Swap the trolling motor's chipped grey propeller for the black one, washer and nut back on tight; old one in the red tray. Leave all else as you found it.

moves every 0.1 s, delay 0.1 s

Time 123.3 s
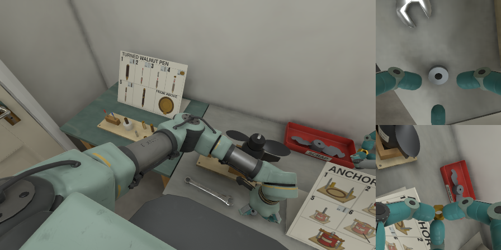C548 R608589308502578562593476527011t500487632i513507633m488505632e642543211 L562668297502600500522499597044t500532633i525485633m475485633e498593327 E525548

L499521499t500497500
Lt500500501i499501499m501501499
L498504500t500499499i496503498m504503498
L499500500t500498500i500499500m500500501
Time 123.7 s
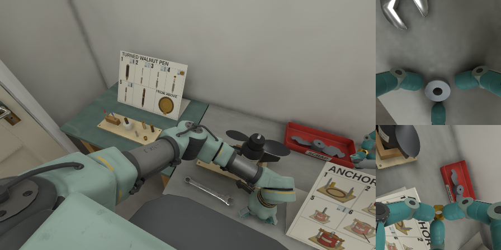C548 R607589308502578562593476527011t500487632i513507633m488505632e642543211 L562675297500600500522500598040t500530633i524486632m476486632e499597324 E525548

Ri495496496m506500497 Li501499501m499499501
hold
hold
Lt500495500i496502500m504502500
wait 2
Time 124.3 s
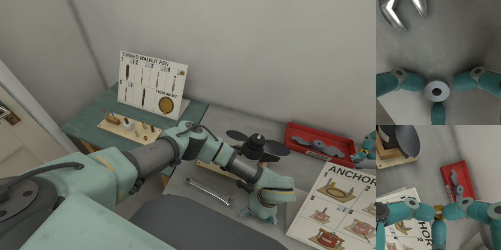C548 R608589308502578562593476527011t500487632i513507633m489507632e642543211 L562675297500600500522500598037t500527632i523486632m477487632e500597324 E525548

Lt500497500i496502500m504502500
Rm504497497 Li496502501m503502501
Lt500497501i497502501m503502501
Lt500501500i499501500m501501500
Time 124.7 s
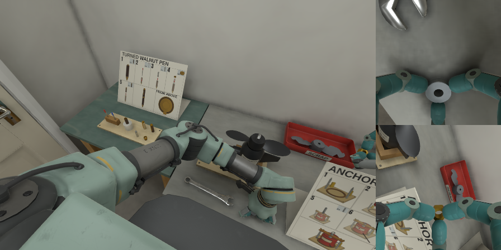C548 R608589308502578562593476527011t500487632i513507633m489508631e642543211 L562675297500600500522500598027t500522632i519489632m482489632e499597324 E525548

Lt500497498i495503497m505503497
Lt500494496i491505494m509505494
Lt500493495i490506493m510506493
L499494499t500494496m509505494
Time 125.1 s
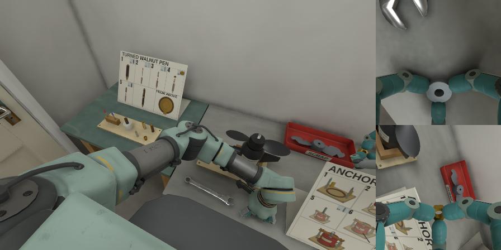C548 R608589308502578562593476527011t500487632i513507633m489507631e642543211 L562675297500600500522500598025t500522632i517490632m483490632e499598324 E525548

L499484499
Rm504496497 L499467499500500499500t500494497i492505495
L498451500500500496500
L498437501501500492500
